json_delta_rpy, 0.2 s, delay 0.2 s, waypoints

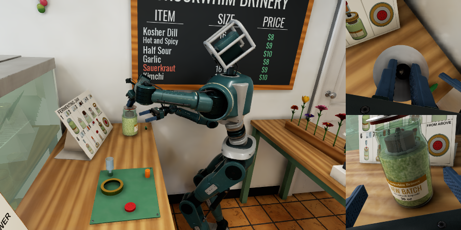R 539 32 908, 61 77 -15, 78 -62 0, 110. L 596 105 1006, 57 -13 -81, -22 -98 1, 20. Base. Camera -183 1214 1454, 37 -86 -36, -91 -42 5

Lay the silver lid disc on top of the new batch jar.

{"right": {"position": {"x": 0.1, "y": -0.4, "z": 0.4}, "rotation": {"roll": -0.2, "pitch": -0.4, "yaw": 0.4}}, "left": {"position": {"x": 5.5, "y": -1.1, "z": -11.5}, "rotation": {"roll": 0.0, "pitch": -0.1, "yaw": 0.0}, "grip": 0.00}, "base": {"forward": -0.4, "left": 0.3, "turn_left": 0.0}}
